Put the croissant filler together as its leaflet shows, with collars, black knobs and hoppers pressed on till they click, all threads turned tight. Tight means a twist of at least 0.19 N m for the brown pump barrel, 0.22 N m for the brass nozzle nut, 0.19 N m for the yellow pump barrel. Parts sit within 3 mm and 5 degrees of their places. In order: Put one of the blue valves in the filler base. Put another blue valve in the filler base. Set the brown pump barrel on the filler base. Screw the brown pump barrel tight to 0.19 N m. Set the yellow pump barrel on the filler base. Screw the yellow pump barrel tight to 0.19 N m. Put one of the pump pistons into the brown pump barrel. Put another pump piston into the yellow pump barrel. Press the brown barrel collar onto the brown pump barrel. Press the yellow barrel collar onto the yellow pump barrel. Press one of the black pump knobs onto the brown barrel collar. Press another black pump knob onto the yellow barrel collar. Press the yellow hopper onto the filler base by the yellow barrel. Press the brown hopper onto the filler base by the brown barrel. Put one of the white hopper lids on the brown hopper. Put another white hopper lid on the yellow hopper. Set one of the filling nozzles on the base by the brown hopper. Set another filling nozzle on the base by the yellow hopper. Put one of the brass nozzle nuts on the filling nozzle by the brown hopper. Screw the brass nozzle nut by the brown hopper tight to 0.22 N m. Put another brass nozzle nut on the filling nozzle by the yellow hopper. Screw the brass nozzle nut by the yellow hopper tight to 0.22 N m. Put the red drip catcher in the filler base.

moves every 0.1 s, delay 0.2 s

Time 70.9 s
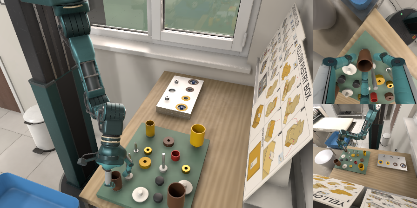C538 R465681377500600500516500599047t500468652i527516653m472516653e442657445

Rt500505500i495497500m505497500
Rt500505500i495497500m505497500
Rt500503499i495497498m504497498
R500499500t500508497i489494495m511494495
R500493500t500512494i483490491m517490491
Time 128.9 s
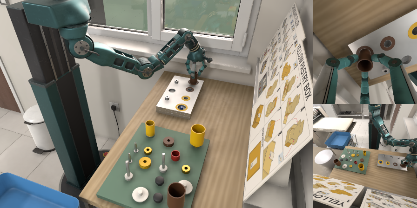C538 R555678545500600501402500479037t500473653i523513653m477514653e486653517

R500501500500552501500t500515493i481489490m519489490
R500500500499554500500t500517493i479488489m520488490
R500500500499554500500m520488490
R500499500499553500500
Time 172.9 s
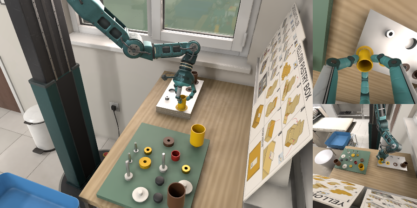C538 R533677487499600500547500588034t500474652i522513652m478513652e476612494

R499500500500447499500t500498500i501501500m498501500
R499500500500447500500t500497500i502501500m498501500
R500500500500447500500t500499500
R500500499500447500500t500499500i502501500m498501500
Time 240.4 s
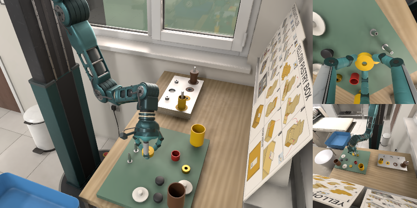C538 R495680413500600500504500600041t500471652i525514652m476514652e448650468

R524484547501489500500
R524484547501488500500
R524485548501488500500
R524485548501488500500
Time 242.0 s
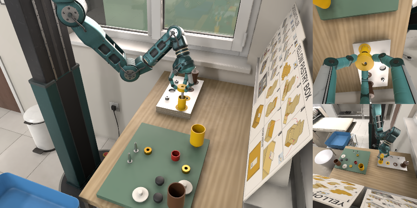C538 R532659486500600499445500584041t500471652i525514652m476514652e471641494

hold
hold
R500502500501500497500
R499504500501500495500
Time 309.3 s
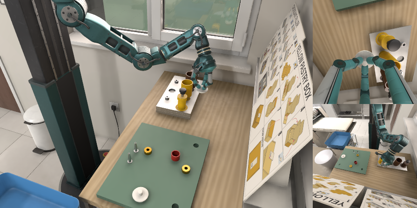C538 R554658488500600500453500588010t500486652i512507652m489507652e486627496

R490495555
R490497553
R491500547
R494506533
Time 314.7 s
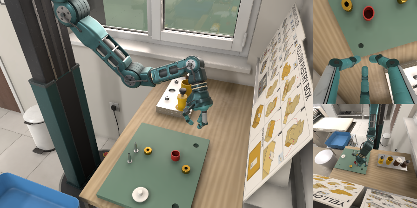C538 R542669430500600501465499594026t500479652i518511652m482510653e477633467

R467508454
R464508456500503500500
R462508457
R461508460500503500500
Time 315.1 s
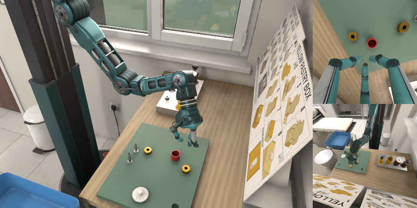C538 R527673408500600500470500595026t500479652i518511652m482510653e467637457

R460509460
R460508460499502500500
R459509460499503500500
R459509461
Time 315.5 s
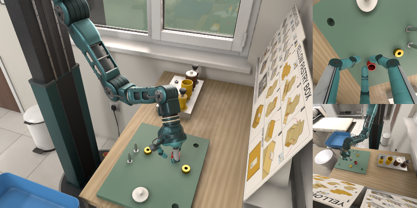C538 R513676393500600501473500596026t500479652i518511652m482510653e461639452

R460511462500502501500
R463512464500502501500
R470514471500502500500
R482514482
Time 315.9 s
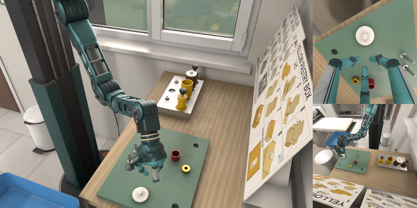C538 R495680376500600500476500597026t500479652i518511652m482510653e453639445

R492512492499501500500
hold
hold
R501500501
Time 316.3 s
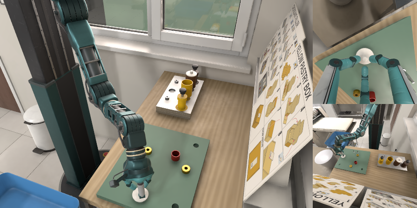C538 R486686368500600500478500598026t500479652i518511652m482510653e449638441

hold
hold
R501502500
R501505500
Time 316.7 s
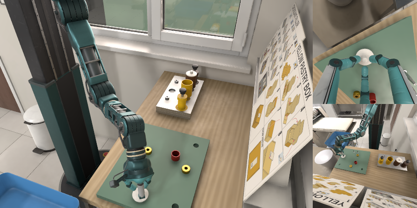C538 R486686368500600500478500598026t500479652i518511652m482510653e449638441

R501507501
R500508500
R500508500
R500505500
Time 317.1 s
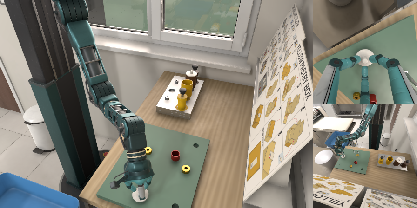C538 R487688368500600500478500598026t500479652i518511652m482510653e449638441

R500502500
hold
hold
hold
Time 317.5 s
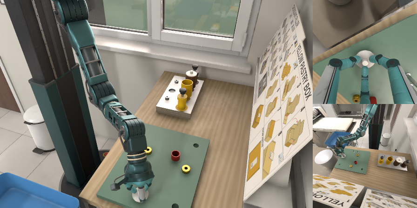C538 R487690368500600500478500598026t500479652i518511652m482510653e449638442

Rt500504500i496498500m505497499
Rm505497499
Rt500504500i496498500m505497500
Rt500504500i496498500m504498500
Rt500504500i496498500m504498500
Rt500504500i496498500m504498500
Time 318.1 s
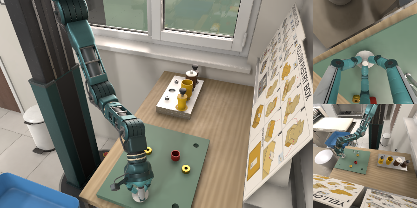C538 R487690368500600500478500598017t500483652i515509652m486508652e449638442

Rt500500501i499500500m501500500
Rt500504498i493496496m506496496
Rt500509495i487493492m513493492
Rt500513493i483490490m517490490
Ri484491490m515491490
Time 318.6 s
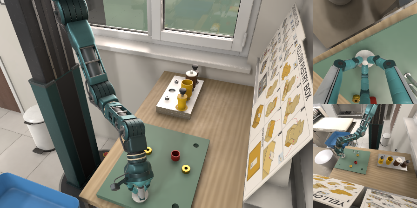C538 R487690368500600500478500598012t500486652i513507652m489507652e449638442

R500495500t500511494e500495500
R500486500e500486500
R500479500e500479500
R500478500i485491491e500477500
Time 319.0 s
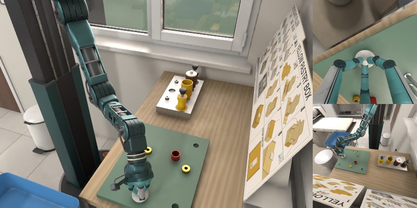C538 R487690368500600500478500598010t500487652i512507652m490506652e449638442

R500482501e500481500
R500489500e500489500
R500497500
hold
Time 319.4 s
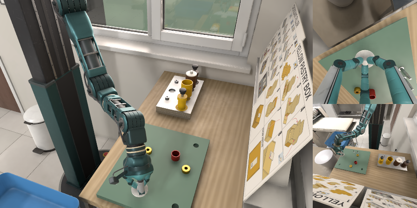C538 R487681368500600500478500598010t500487652i512507652m490506652e449628442

hold
hold
R500487501
R500473501
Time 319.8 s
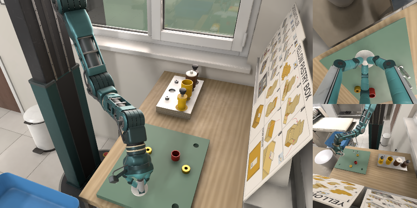C538 R487681368500600500478500598010t500487652i512507652m490506652e449629442

R501459501
R501452503
R505450512500499500500
R509457524
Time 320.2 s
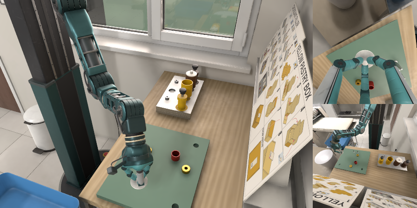C538 R487666368500600499478501598010t500487652i512507652m490506652e450627440

R515472538501498500500
R518487549501498500500
R520497553501498501500
R520500554501498501500
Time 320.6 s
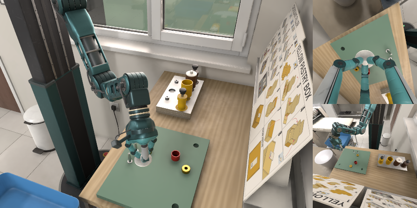C538 R491653380501600500476501597010t500487652i512507652m490506652e453627442

R520501553501497500500
R520501553500497500500
R520500552500498500500
R520500552501498500500
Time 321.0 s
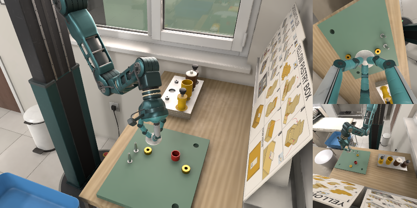C538 R501653405500600499472501596010t500487652i512507652m490506652e456634457

R520500553501497500500
R520500553
R520500553501498500500
R520500552501497500500
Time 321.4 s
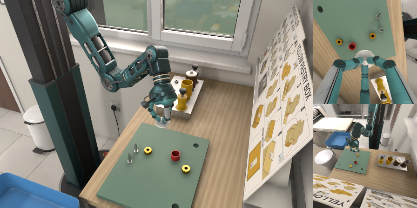C538 R509653424500600499469501595010t500487651i512507652m490506652e457636465

R520500553
R520500552500498500500
R520500553500497500500
R520500553
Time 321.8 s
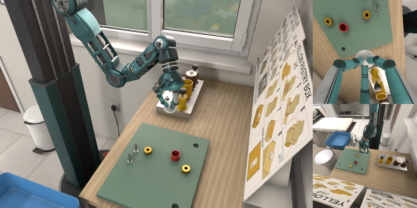C538 R517653446500600500467500594010t500487651i512507652m490506652e461637475

R520500553501498500500
R520500552501497500500
R520500552501497500500
R520500553501497500500
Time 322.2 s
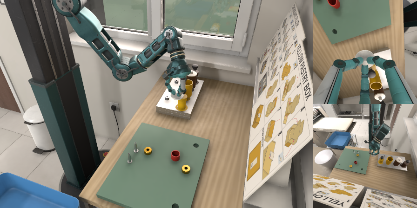C538 R526653468500600499463501593010t500487651i512507652m490506652e465635485

R520499553500498500500
R520500552500498500500m514492492
R519502549500498500500
R516506543501498500500
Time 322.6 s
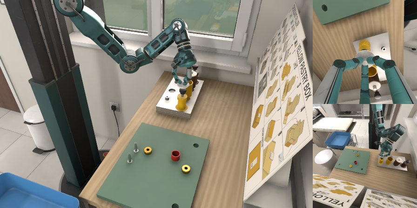C538 R535653493500600499459501591010t500487651i512507652m490506652e473629498

R511511529
R505513513501499499500
R501509503
hold
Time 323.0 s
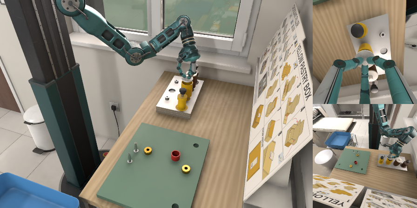C538 R541657506500600500458500591010t500487651i512507652m489506652e475626504

R500500500
hold
hold
R500501500
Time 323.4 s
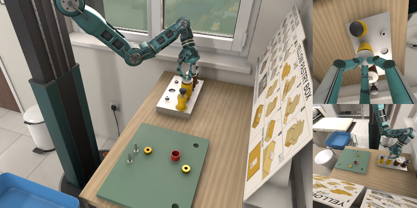C538 R540658506500600500457500590010t500487651i512507652m489506652e475626504

R500503500500500501500
R500505500
R501504500
R500505500
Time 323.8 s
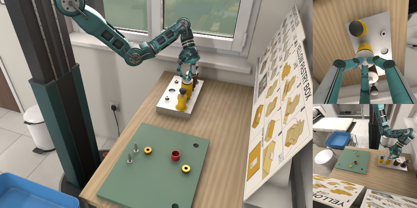C538 R540659506499600500457500590010t500487651i512507652m489506652e475626504

R500505500
R499505500
hold
R500502499
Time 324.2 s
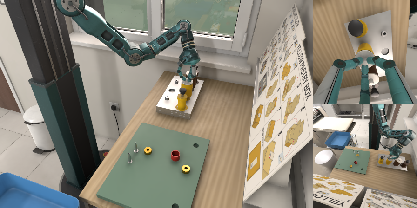C538 R541661506500600500457500590010t500487651i512507652m489506652e474627504

hold
R500500500
hold
Rt500508496i488493494m511494494
Rt500503499i496498498m504498498
Rt500499500i501500500m499500500
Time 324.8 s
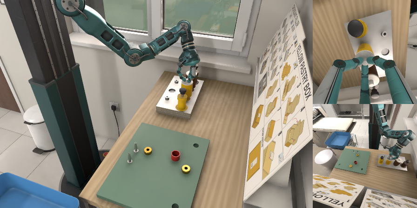C538 R541662506500600500457500590011t500486652i513507652m489506652e474627504

Rt500499500m499501500
Rt500498500i501501500m499501500
Rt500498500i502501500m498501500
Rt500496500i503502500m497502500
hold
Rm496502500
R500499500t500499500i502501500
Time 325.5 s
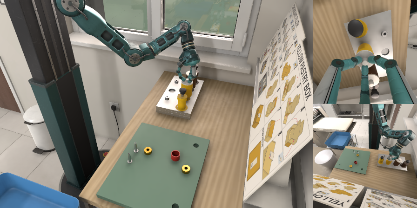C538 R541662506500600500457500590019t500481652i516509652m485508652e474627504

R498492498t500499500
R496483495
R488483483500501500500
R478490468
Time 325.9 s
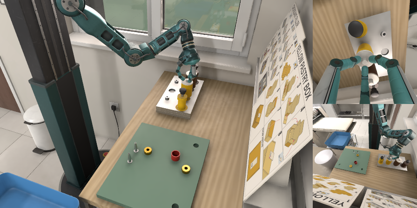C538 R540658505500600500457500590024t500480652i518510652m483510652e474627504

R471498457500501500500m499500500
R468502454
R468504454
R468504455499501500500t500499500
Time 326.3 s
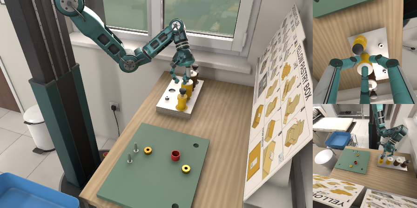C538 R529656490500600500459500591024t500480652i518510652m482510652e467634496

R469504455
R469504456
R469504455500501501500
R469504455
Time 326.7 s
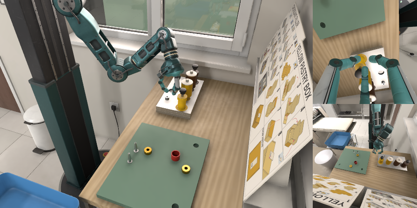C538 R516658471501600500459500591025t500479652i518510652m482510652e455640487

R468504454
R468504455
R469504455499501500500
R469504455
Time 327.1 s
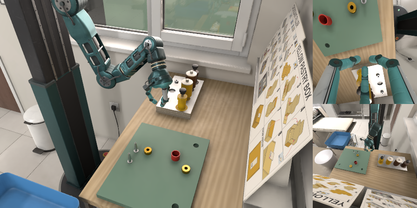C538 R504659455500600501460499592025t500479652i518510652m482510652e448643482

R469504455
R469504455499501500500
R470510457
R472518460
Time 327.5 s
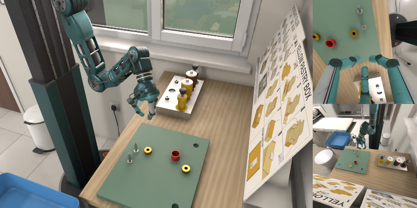C538 R489661433500600500461500592025t500479652i518510652m482510652e438645477

R479529470
R487538482500501500500
R495536493
R499527499499500500500
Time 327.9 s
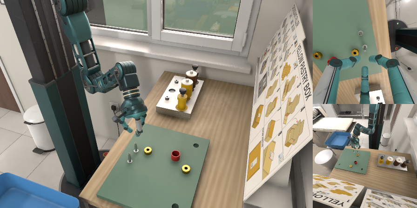C538 R480670421500600500462500592025t500479652i518510652m482510652e433646476

R500515501
hold
hold
hold
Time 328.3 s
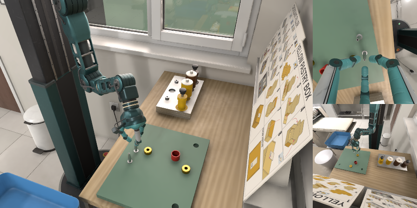C538 R479680420500600500462500593025t500479652i518510652m482510652e429647480

R501504500i499499500m501499500
R501509500t500504499i494497498m505497498
R501513500t500501500i499500500m501500500
R500515500
R500517500
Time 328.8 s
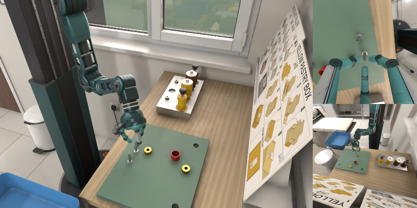C538 R479682420500600500462500592023t500480652i517510652m483510652e428647480

R500517500
R500513500
R500508500
hold
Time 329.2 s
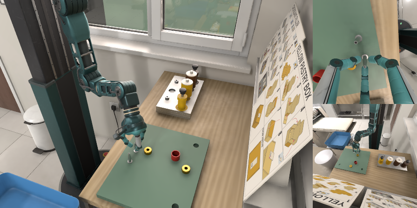C538 R479689420500600500462500593022t500480652i517510652m483510652e427647482

R500501500
hold
hold
Rt500504500i496498500m504498500
hold
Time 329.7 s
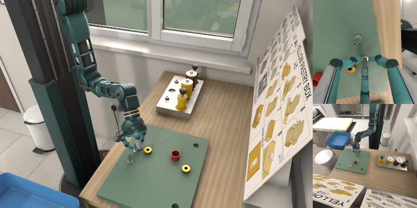C538 R480691420500600500462500592022t500480652i517510652m483510652e427647482

Ri496498500
Rt500504500i496498500m504498500
Ri496498500m504498500
Rt500504500i496498500m504498500
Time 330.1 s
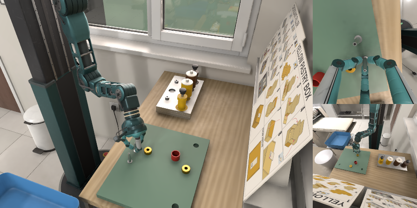C538 R480691420500600500462500592015t500484652i513508652m487508652e427647482

Rt500504500i495497500m502499500
R500498500t500500499i498499499m502499499
R500489500t500505497i491495494m509495495
R501478503t500511493i484491488m517490489
R506471515t500515492i480488486m520488486
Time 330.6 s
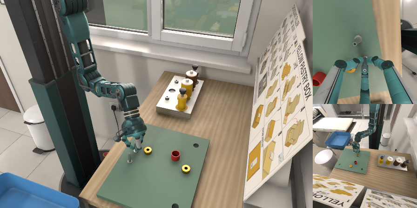C538 R479690420500600500462500593009t500487652i511506653m489507653e427647482

R512471529i481489487
R516478541
R519485547m519489488
R520492550
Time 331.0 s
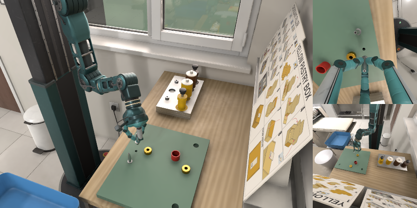C538 R483678428500600499462501592006t500488651i509505652m490506652e428647483

R521495551i482489488
R521497551501501500500
R521497550
R520498550
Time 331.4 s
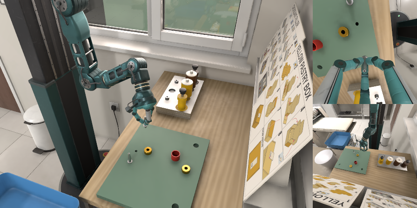C538 R490675446500600499462501592006t500488651i509505652m490506652e428647485

R520498551
R521498551
R521498551
R521498550
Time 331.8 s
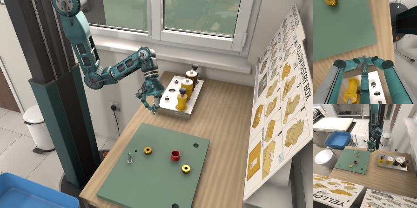C538 R500674470500600499463501593006t500488651i509505652m490506652e436646488

R520498550
R520498551
R520497551
R521497551
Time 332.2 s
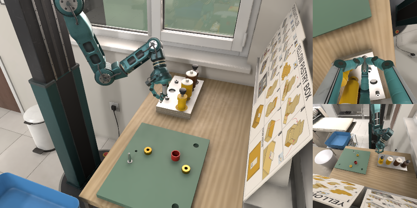C538 R509673491500600499463501593006t500488651i509505652m490506652e446643494

R521497550
R520498550
R520498550501501500500
R520498551
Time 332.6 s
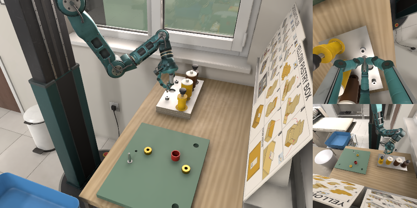C538 R518672513500600499463501593006t500488651i509505652m490506652e457638505

R520499550
R519502547
R517505542
R511509528i482489488m518488487
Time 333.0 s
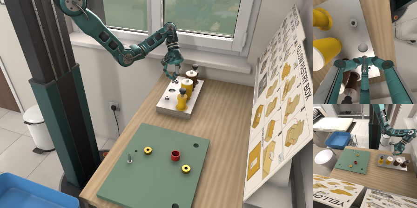C538 R526672533500600499464500593006t500488651i509505652m490506652e467628517

R505510513
R501508504
Ri482489488m518488487
Ri482489488m518488487
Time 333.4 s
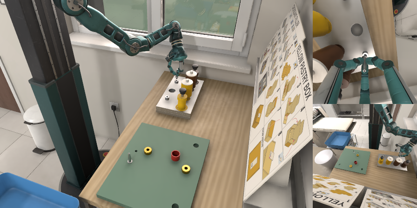C538 R530676544500600500464500593006t500488651i509505652m490506652e470622522

Ri482489488m518488487
Ri482489488m518488487
Ri482489488m518488487
R500501500i483489488m518488487
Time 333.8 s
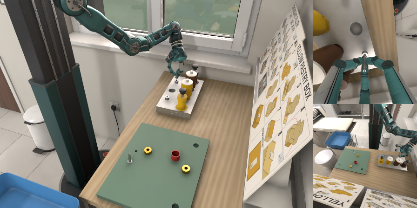C538 R530676544500600500464500593006t500488651i509505652m490506652e470623522

R499502500501500498500i483489488m518488487
R499503500i483489488m518488487
R499505500i483489488m518488487
R500506500i483489488m518488487
